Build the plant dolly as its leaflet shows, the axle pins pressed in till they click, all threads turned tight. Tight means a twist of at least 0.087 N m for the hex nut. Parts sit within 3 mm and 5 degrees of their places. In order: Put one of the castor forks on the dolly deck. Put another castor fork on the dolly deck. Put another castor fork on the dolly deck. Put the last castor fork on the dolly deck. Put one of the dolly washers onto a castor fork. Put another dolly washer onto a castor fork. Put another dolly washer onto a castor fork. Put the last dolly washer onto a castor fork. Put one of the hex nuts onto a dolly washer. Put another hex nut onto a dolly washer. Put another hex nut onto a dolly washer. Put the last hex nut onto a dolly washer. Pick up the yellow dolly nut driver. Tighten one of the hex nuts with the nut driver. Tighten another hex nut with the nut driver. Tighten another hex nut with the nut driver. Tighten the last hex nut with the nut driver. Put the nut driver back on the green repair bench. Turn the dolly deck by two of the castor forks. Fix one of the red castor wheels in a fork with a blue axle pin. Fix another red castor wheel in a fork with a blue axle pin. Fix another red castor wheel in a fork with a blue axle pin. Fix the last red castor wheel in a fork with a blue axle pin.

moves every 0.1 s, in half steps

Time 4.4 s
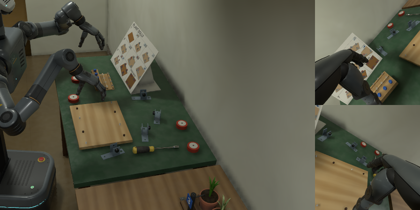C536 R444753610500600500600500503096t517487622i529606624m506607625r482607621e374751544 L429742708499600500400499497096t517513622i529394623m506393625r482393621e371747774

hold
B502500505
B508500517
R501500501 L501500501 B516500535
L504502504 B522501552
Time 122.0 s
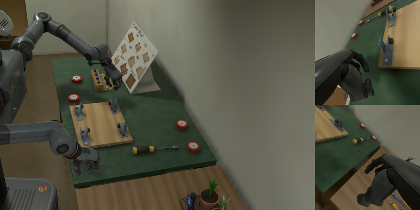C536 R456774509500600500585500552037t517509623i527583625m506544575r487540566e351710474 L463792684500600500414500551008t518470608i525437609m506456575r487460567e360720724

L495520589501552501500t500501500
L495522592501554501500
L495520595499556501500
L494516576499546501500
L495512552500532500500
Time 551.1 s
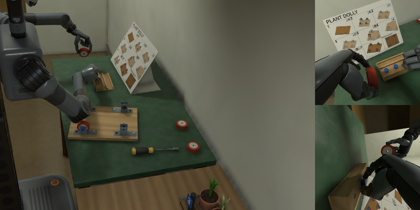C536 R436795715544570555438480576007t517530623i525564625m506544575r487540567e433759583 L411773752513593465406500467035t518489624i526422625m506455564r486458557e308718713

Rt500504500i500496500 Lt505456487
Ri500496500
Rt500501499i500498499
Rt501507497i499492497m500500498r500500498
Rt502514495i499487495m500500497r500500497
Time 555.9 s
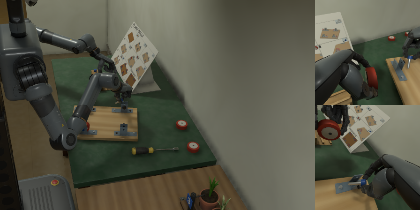C536 R480780639499599513565491575003t516533623i525560624m506545564r486543557e426767543 L456774681511586451404496472034t516489624i526422625m506455564r486458557e338734723

R560500393514548531500 L546500399494502500500
R559500394515550530500 L545500397494502500500
R555500393515550530500 L545500397494502500500
R547502389517548528500t505515495 L542500397493502499500
R529502384521550524500 L540502396
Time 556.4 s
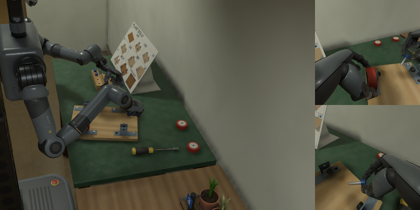C536 R493780610482592534593504538003t516533623i525560624m506545564r486543557e415769534 L468774652510584446404495474034t515489624i526422625m506455564r486458557e358750714

R511504380525552520500 L540502396494500500500
R490514381528552517500 L539502394493502499500
R475528387530552513500 L538506396493502499500
R465544402531550509500 L535510396494502500500e565524441
R465554422527544504500e378490510 L533510397494502500500e560518441
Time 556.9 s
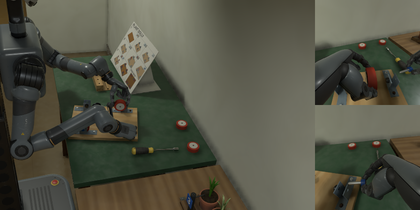C536 R489787582495576564599513493003t517533623i525560624m506545564r486543557e386770531 L479775623509581442403493476034t515489624i526422625m506455564r486458557e377760698

R472548446520532503500e411482498 L530510403496502499500e551514441
R479534467513520502500e446484497 L527510414496500499500e543512444
R490518484507510501500e473492501 L520510435496500499500
R497506497e491498503 L512508458
Re499500501 L506502480497500500500
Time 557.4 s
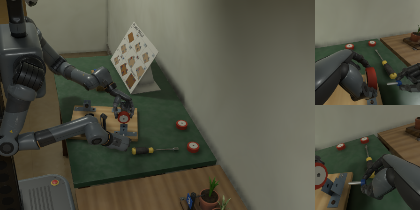C536 R486793575503571571597515481003t517533623i525560624m506545564r486543557e372767531 L484778604508579439403493477034t515489624i526422625m506455564r486458557e388762685

hold
hold
hold
R500504511501498501500 L503512497500504500500t509456487
R500508523503498500500 L504524496500506500500
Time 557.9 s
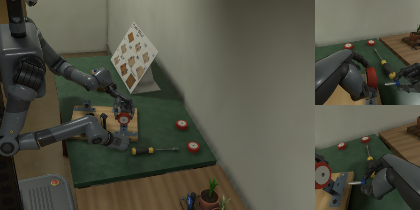C536 R486793577502570571597516482003t517533623i525560624m506545564r486543557e372767532 L484779604507579439403493479034t516489624i526422625m506455564r486458557e388762685

R500508520503498500500 L504526496
L501524499500502500500
L499514499
hold
hold
hold
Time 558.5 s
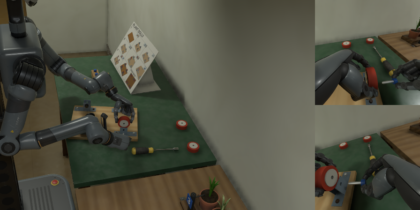C536 R486794579502570572597516483003t517533623i525560624m506545564r486543557e373768532 L485784604506579439402493480034t517489624i526422625m506455564r486458557e387763684

R500498514e504498487 L500510500500502500500
R498498524e507496479 L500522500500504500500
R498498518e506496486 L500530500
L500530500
L500528500
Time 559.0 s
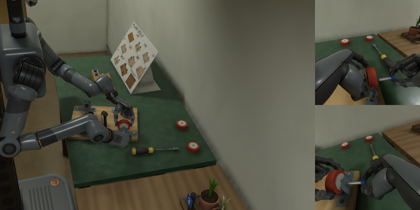C536 R485794582502570572597516483003t517533623i525560624m506545564r486543557e374767530 L485789603505579439402493482034t517489624i526422625m506455564r486458557e387763684

R500500500 L499524501
L499514501
L500504500
hold
hold
R499500501
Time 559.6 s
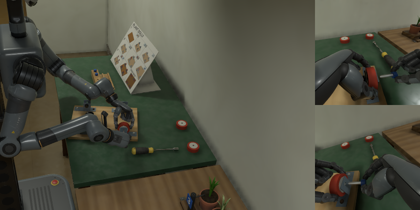C536 R485794582502570572597516483003t517533623i525560624m506545564r486543557e374767530 L485793604505579439402493482034t517489624i526422625m506455564r486458557e386764683

R499500504
R499500510501498499500
R500500511
R500500508
R499500507
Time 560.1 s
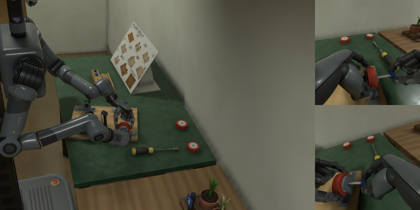C536 R485794584501569572597515484003t517533623i525560624m506545564r486543557e374767530 L485793604505579439402493482034t517489624i526422625m506455564r486458557e386764683

R499500507
R499498507
R500498506
R500500506
R499500504
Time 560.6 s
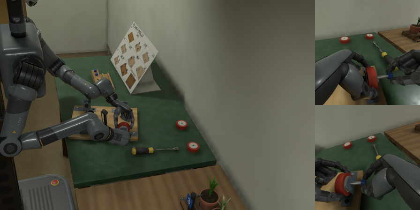C536 R485794586501569572597515484003t517533623i525560624m506545564r486543557e374768531 L485793604505579439402493482034t517489624i526422625m506455564r486458557e386764683

R499500504
R500500506
R499500504
hold
hold
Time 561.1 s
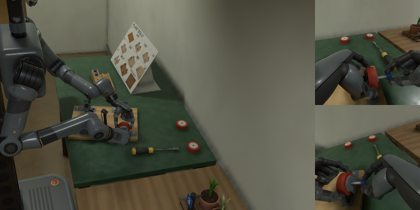C536 R485794587501569572597515484003t517533623i525560624m506545564r486543557e374768532 L485793604505579439402493482034t517489624i526422625m506455564r486458557e386764683

hold
R500500506
R500500511
R500500514e506502500
R498498513e506500492 L499500499
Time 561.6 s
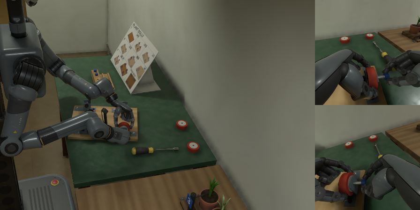C536 R485794589502569572597515483003t516533623i525560624m506545564r486543557e374768532 L485793603505579439402493482034t517489624i526422625m506455564r486458557e386764683

R497498514e504500496 L500498497
R497500517 L500498497
R497500517 L500500497
R498500513
L499498496
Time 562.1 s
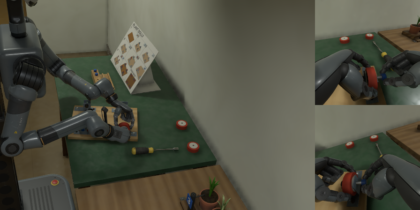C536 R485794591502569572597515483002t516534623i525560624m506545564r486543557e375769532 L485793603505579439402493482034t516489624i526422625m506455564r486458557e386764683

L499498496
hold
hold
R499500504t502507498i499492497
R499500501t500499500i500499500
R499500501i500501500
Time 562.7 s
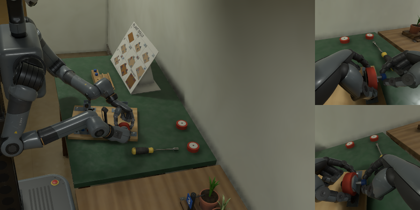C536 R485794591502569572597515483004t516532623i525561625m506545564r486543557e375768532 L485793603505579439402493482034t516489624i526422625m506455564r486458557e386764683

R497500500t500499500i500501500
R499500493t500498500i500502500
R500500483t500497500i500502500
R500500475t500496500i500503500
R499498476t501497500m500499503r500499502
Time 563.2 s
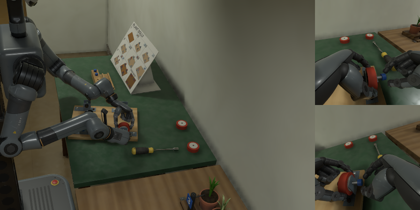C536 R485794587501569572597515484010t516529623i525565625m506545564r486543557e374768530 L485793603506579439402493482034t516489624i526422625m506455564r486458557e386764683

R490496484t501497500i500502500m500500506r500498506
R480492494m500500506r500498507
R475492500i500501500m500500506r500499506
R476492501t500499501m500499505r500500504
R486494500m500499504
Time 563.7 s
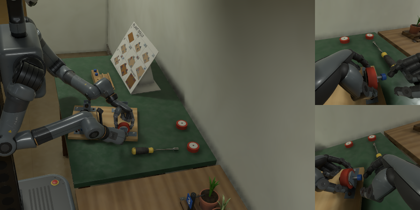C536 R480792586502569572597515484013t516526623i525567625m506544573r487541566e369766529 L485793603505579439402493482034t516489624i526422625m506455564r486458557e386764683

hold
hold
hold
R497500503
R496498504r500499501
R497498508
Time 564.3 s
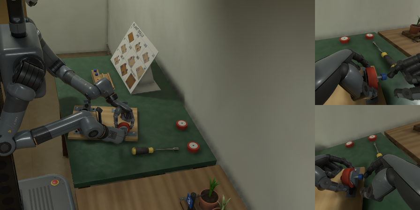C536 R479792587501569572597515484013t516526624i525567625m506544574r487540567e369765529 L485793603505579439402493482034t516489624i526422625m506455564r486458557e386764683

R499500510 L500500494
R498500513 L500500492
R497500520 L500498489
R497500525 L502500487
R496500527501498501500 L500500486
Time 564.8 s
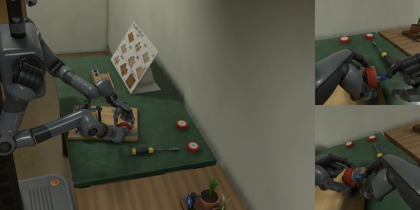C536 R479791588503570572597515482013t516526624i525567625m506544574r487540567e368766531 L485793603506579439402493481034t515489624i526422625m506455564r486458557e386764682

R496502530i500501501e507504501 L500500483
R497502525e510500490 L500500480
R498502521e511498486
R498500518e511498489 L500500480
R497502520i500499500e509502494 L500500477t506456487
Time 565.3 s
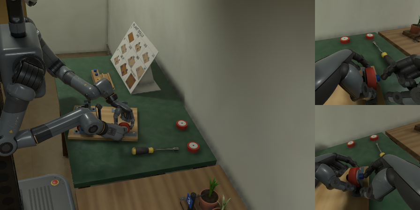C536 R478791591503570571597515482013t516526624i525568625m506544574r487540567e369766530 L485793603506579440402493481034t514489623i526422624m506455564r486458557e386764682

R498502524e507504501
R500502525 L500500477
R498502527 L500500477
hold
hold
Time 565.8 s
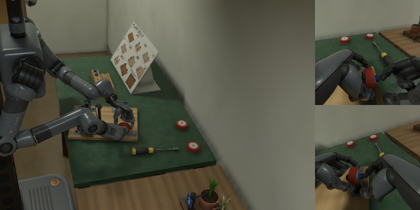C536 R478791591504570571597515480014t516526624i525568625m506544574r487540567e369766530 L485792602506579440402492480033t509489623i526423624m506455564r486458557e386765681

R498502518i500498500 L499502482
R500500511 L497502486
R501502504 L497502489
R503502497i500497500 L497502491
R503502494 L497502494
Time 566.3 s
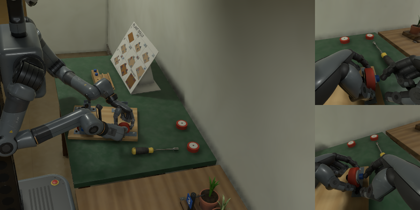C536 R479792591502569572597516483013t516526624i525566625m506544574r487540567e370765528 L485792602506579439402493480033t510488623i526423624m506455564r486458557e386765682

R503502492 L499502496
R501500490i500501500 Lt509457488
R500500492
hold
hold
L500500500500500500500
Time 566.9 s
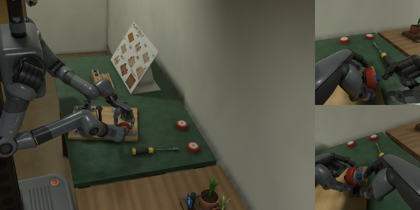C536 R479792590501569572597516483013t516526624i525567625m506544574r487540567e370765527 L485792602506579439402493481034t510489623i526423624m506455564r486458557e386765682

hold
hold
hold
L500500500500500500500
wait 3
Lt508459490i496540485
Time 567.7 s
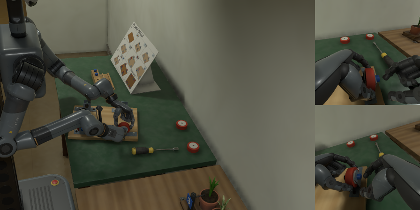C536 R479792589501569572597516483013t516526624i525567625m506544574r487540567e370765527 L485792602506579439402493480033t510489623i526423624m506455564r486458557e386765682

Lt504479498i499520496
Lt501500500i500500501
Lt500501500i500499500
Lt500501500i500499500
Lt500501500i500499500
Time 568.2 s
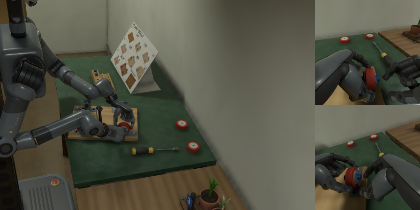C536 R479792589501569572597516483013t516526624i525567625m506544574r487540567e370765527 L485792602506579439402493480038t509492623i527420625m506455564r486458557e386765682

Lt500502500i500498500
Lt504507500i501491500m500501505r500501504
Lt505509500i501487500m500500506r500502506
Lt505506500i501491500m500500506r500502507
Lt503502500i500498500m500500505r500501505
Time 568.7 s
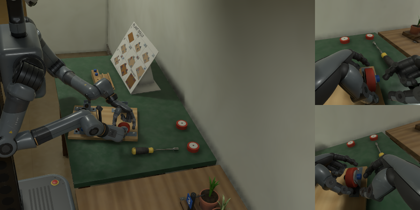C536 R479792589501569572597516483013t516526624i525567625m506544574r487540567e370765527 L485792602506579439402493480052t515500623i528408625m506455570r487460563e386765682

Lt502499500i500501500m500501505r500500504
hold
R500492489 L500486500500502500500
R502482470 L499466501500504500500m500500501
R503458460 L497442511
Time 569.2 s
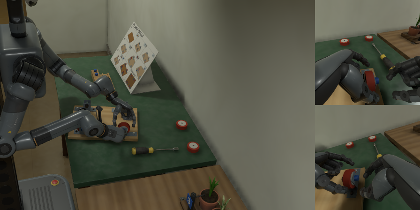C536 R479789585501569572597516483013t516526624i525567625m506544574r487540567e370764525 L485787603505579439402493482050t516499623i528409625m506456575r487460566e387764683

R503428463 L497426528
R500432475 L497438531
R500460489 L498464521
R501482496 L500484511t501500500
R504486490499502499500e510484468 L500492508
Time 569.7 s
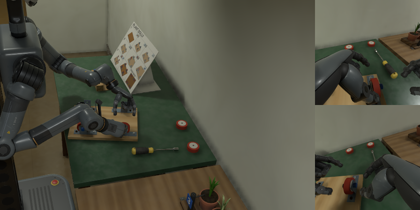C536 R479777580501569572597516483013t516526624i525567625m506544574r487540567e372762519 L484776609505579439402493482050t516499623i528409625m506456575r487460566e388761688

R509486483497504497500e530438403 L499492507
R507484487e555386356 L499490507
R497488503501498501500e570360363 L500490508
R491494508503496503500e551400421 L500494506
Re520460472
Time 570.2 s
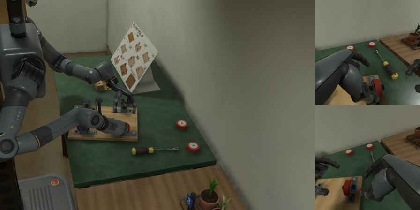C536 R479774579501570572597516483013t516526624i525567625m506544574r487540567e384737492 L484774610505579439402493482050t517499623i528409625m506456575r487460566e388761689

R499498504
hold
hold
hold
R517496511492492497500t500496500i500504500 L494500520503502500500
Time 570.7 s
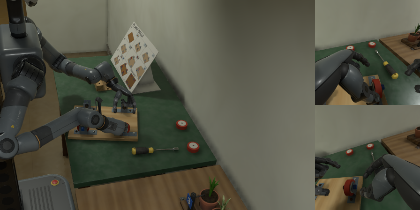C536 R479774580501569572597516483013t516526624i525567625m506544574r487540567e385736491 L484774610505579439402493482050t517499623i528409625m506456575r487460566e388761689

R537488526480482497500t501490500i501510500 L484500541506502500500
R559482543468472496500t500485500i501514500 L477500565510504501500e473482549
R573478554460466494500t500483500i501517500 L471500582513508502500e466476562
R580476556456464493500t500484500i501516500e660476534 L467498589514508500500e460474565
R580474556456462490500e637512562 L464498589514508500500
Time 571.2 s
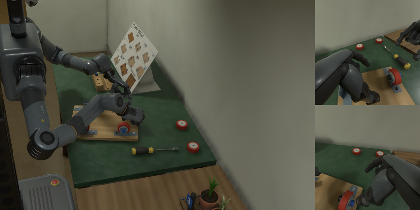C536 R497770591488590543599509509046t517504624i527590625m506544574r487540567e420730493 L477774631502585448401495487050t517499623i528409625m506456575r487460566e380756702

R580476561455460486500e627518580 L463496593514508500500
R586482567453456481500e625504593 L460498599516508502500
R591486573454454476500 L458498603517510500500
R593490574454454470500 L460498604517510500500
R589496573458454466500 L458498606518508502500
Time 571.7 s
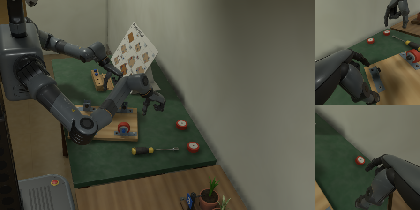C536 R521768607499600496589502546051t517501624i528592625m506544574r487540567e451731517 L466774659499592461400496494050t517499623i528409625m506456575r487460566e364745718

R586502570462454462500 L457498604517508500500
R580518564466454457500 L458498603517510500500
R575540559471454453500 L458498603517510500500
R570560554475454449500 L458498603517510500500
R568572549479454448500 L458498603516508499500
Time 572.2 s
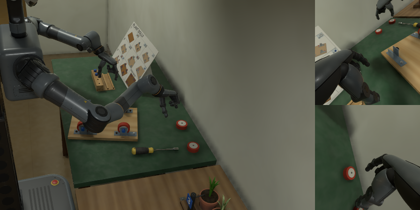C536 R544777622545586476560491580051t517501624i528592625m506544574r487540567e461732537 L455774688497597476400498502050t517499623i528409625m506456575r487460566e347728727

R562576546482454450500 L458498606517508497500
R555572541485458453500 L457498604518510499500
R542562534486464460500 L457498604518510499500
R528548526490474473500 L458500603517508497500
R515530516496484484500 L460500599514508497500
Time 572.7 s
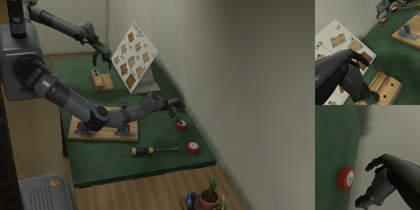C536 R558792631576563484529489595051t517501624i528592625m506544574r487540567e459741550 L443774717499600492401500510050t517499623i528409625m506456575r487460566e333707729

L463498593514508497500
L468498576513506499500
L478500552510504499500
L488500531506504500500
hold
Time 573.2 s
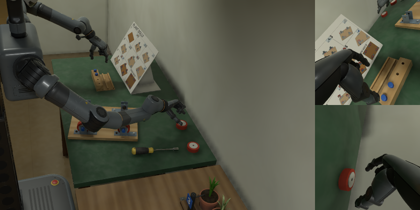C536 R558793632577562486527488596051t517501624i528592625m506544574r487540567e458743552 L437773732500600500401500515050t517499623i528409625m506456575r487460566e330696727

L499500504501500501500
hold
hold
R499514501
R499528504
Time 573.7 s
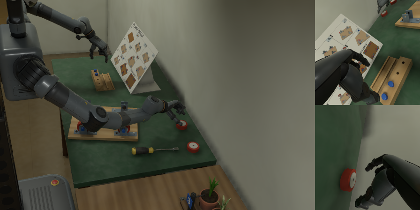C536 R558795632577562486527488596051t517501624i528592625m506544574r487540567e457744553 L437773733500600500401500515050t517499623i528409625m506456575r487460566e330696727

R500542506
R501548504500498500500
R500542500
R499530499
R499516499
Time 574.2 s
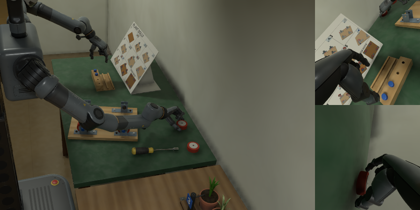C536 R558805632577562486526488596051t517501624i528592625m506544574r487540567e452750561 L437773733500600500401500515050t517499623i528409625m506456575r487460566e330696727

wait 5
R500498500
hold
hold
hold
Rt500503500i499496500
hold
Ri500496500
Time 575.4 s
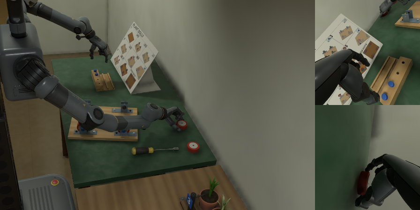C536 R558805632578562486526488596047t517503624i527589625m506544574r487540567e452750561 L437773733500600500401500515050t517499623i528409625m506456575r487460566e330696727

Rt500502500i500496500
Rt500503500i500496500
Ri500496500
Ri500496500
Rt500502500i500496500
Ri500499500
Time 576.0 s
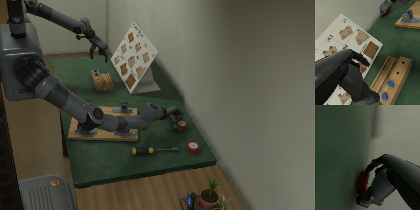C536 R558805632578562486526488596041t517506624i527583625m506544574r487540567e452750561 L437773733500600500401500515050t517499623i528409625m506456575r487460566e330696727

Ri500501500
Rt500502500
hold
Rt500502500
Rt500502500
hold
Rt500502500
hold
Rt500499500i500499500
Rt501515499i499483498m500500499r500501498
Rt502532494i497468492m500500497r500500497
Rt503543488i496459486r500500497
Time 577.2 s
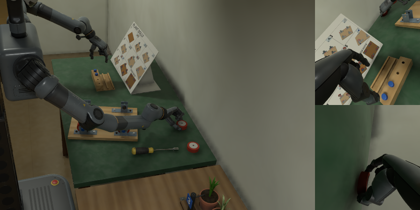C536 R558805632578562486526488596034t516511624i527580625m506544573r487540565e452750561 L437773733500600500401500515050t517499623i528409625m506456575r487460566e330696727

Rm500500497r500500497
R500490500t507544486i496457484m500500497r500500497
R500476500t510543487m500500497r500500497
R500462500m500500497r500500497
R500452500
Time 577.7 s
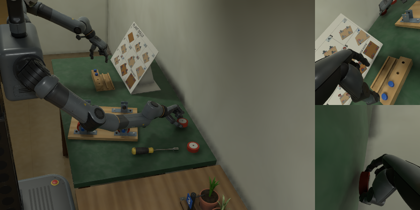C536 R558801633578562486526488596032t512513623i527580625m506544568r487540560e454748557 L437773733500600500401500515050t517499623i528409625m506456575r487460566e330696727

R500452500t510543487m500500497r500501497e523468469
R499462499e519472476
R499476499t510543487m500500497r500501498e511484486
R500490500e504494496
Re501498501
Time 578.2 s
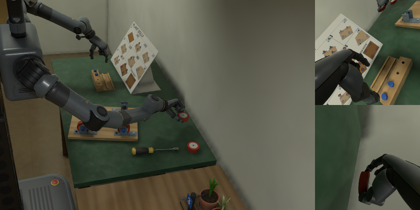C536 R558792632578562486526488596032t514513624i527580625m506544564r487542557e458742552 L437773733500600500401500515050t517499623i528409625m506456575r487460566e330696727

Rt510544486m500501499r500501499
hold
Le500506500
Le490530499
Le484552498
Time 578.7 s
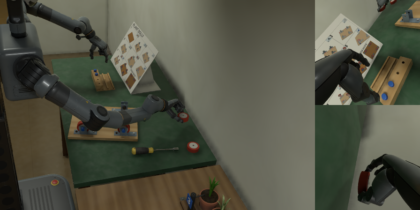C536 R558792632577562486526488596033t516513624i527580625m506545563r486543556e458742552 L437773733500600500401500515050t517499623i528409625m506456575r487460566e329699727

Le482566493
Le486564491
Le494540494
hold
hold
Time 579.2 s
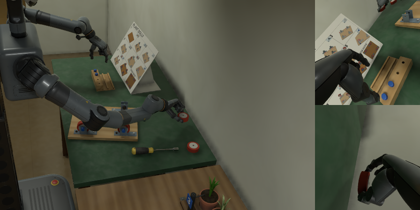C536 R558792632578562486526488596033t516513624i527580625m506545563r486543556e458742552 L437773733500600500401500515050t517499623i528409625m506456575r487460566e326711726

hold
R490492484503504506500 L511500486509492497500t500495500i500503500
R478486469506510514500 L526500469516484496500t500489500i499509500
R468484450507514524500 L540498452524478493500t500486500i499512500e517544500
R459484439508516531500 L553500442530474490500t500488500i499512500
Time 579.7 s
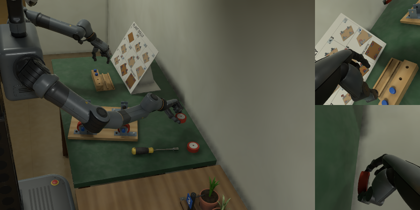C536 R554790626570569484533488593033t516513624i527580625m506545563r486543556e459738543 L442774728502599511400501505036t517489623i527417625m506456575r487460566e328714726

R452480429511518537500 L553500445537468489500t500490500i499512500
R445476419514520540500 L543500455544460490500t500492500i499511500
R441472412517522543500e488434408 L504508479550458493500t500493500i500505500
R437472408518524544500e479432411 L452518511550456496500t500503500i500502499
R437472408521524544500e467438415 L425536526547460499500t501491498i499513496m500500498r500500499
